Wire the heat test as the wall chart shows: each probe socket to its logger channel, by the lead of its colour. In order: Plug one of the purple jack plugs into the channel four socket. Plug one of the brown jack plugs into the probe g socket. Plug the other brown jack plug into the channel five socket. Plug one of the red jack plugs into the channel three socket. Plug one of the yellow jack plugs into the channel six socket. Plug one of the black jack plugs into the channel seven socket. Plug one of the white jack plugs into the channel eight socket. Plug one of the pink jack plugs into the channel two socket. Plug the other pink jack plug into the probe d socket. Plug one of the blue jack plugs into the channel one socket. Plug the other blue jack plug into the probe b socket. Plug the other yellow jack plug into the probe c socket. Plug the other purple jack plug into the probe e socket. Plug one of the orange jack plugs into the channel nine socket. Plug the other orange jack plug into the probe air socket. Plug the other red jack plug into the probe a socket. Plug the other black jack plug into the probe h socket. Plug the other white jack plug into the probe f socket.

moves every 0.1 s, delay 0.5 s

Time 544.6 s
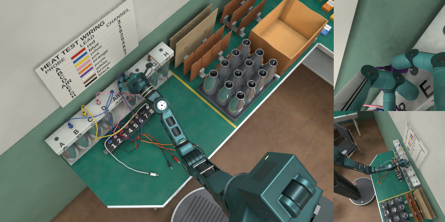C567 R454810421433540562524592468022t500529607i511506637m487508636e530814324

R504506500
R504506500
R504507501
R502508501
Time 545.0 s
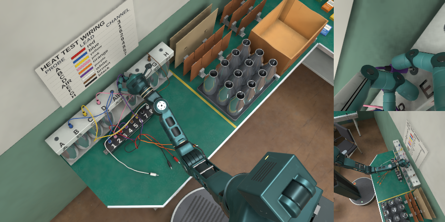C567 R453812421433540562524592468022t500530607i511506637m487508636e530815323

R501509501
R501508501
hold
hold
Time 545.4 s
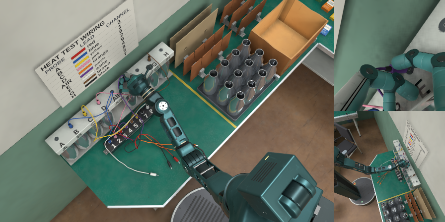C567 R454813421432539562524592468022t500529607i511506636m487508636e531815323

R501503500t500489511i498499501m505497501
R501500500t500463527i503502501m500500501
R501497498500500496500t500453527i509505500m495503501
R501495496500500493500t500464517i509505499m494504499
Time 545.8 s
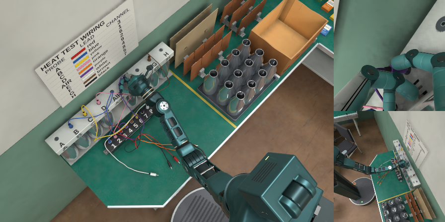C567 R454814421432539563524592468022t500530607i511506636m487508636e530815323

R502492496500500493500t500476508i506504499m494503499
R502491496500500496500t500483505i502501500m498501500
R502490498t500487503i499500500
R499492501t500495501
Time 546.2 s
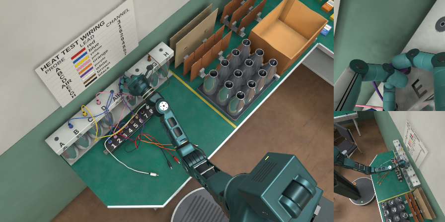C567 R454814421434541563526591468006t500500629i514508637m486508638e531815323

R497494504t500504499
R495497505t500507499
R496499504
R497500502
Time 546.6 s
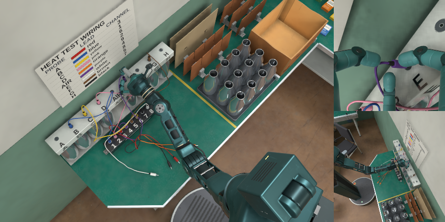C567 R456811419436545563532589468031t500473638i519511636m481511637e531816322

hold
hold
Ri498499501m502499501
hold
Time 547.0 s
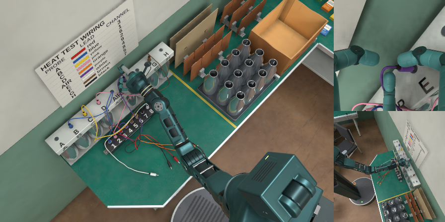C567 R454809421436545563532589468027t500478637i519511636m481511637e529814324

Ri497499501m503498500
Ri497498500m504498499
Ri497498499
Ri496498499m504498499
Ri496498499m504498499
Ri496498499m504498499
Ri496498498m504498498
